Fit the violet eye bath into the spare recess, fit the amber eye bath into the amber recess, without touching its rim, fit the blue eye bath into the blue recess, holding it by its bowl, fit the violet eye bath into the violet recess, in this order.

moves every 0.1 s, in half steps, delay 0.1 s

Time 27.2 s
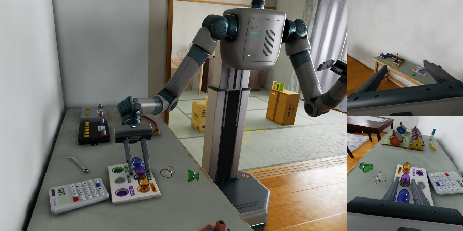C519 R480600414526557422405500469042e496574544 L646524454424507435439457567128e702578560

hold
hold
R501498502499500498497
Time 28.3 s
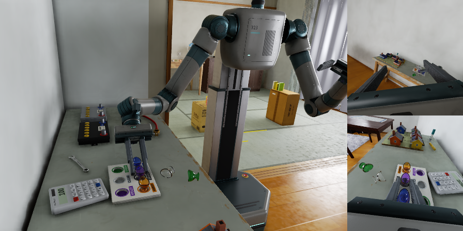C519 R480600414526557422405500469031e497574544 L646524454424507435439457567128e702578560

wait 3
R502478504
R500456500
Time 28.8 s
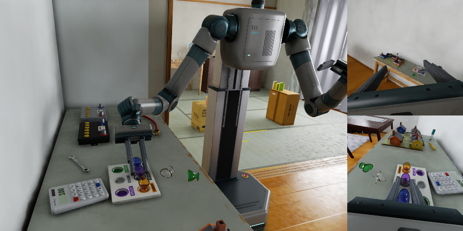C519 R480600414526557422405500469031e497574544 L646524454424507435439457567128e702578560

R491428484
R480416463
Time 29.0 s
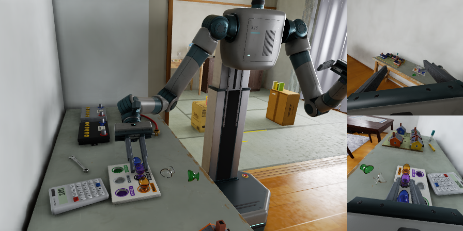C519 R479596414526557422405500469031e495573543 L646524454424507435439457567128e702578560

R463432429
R451464404
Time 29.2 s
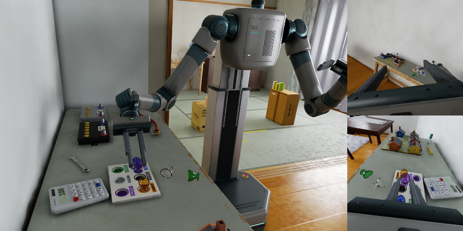C519 R478590411526557422405500469031e494571541 L646524455424507435439457567128e702578560

R451498404
R458520422
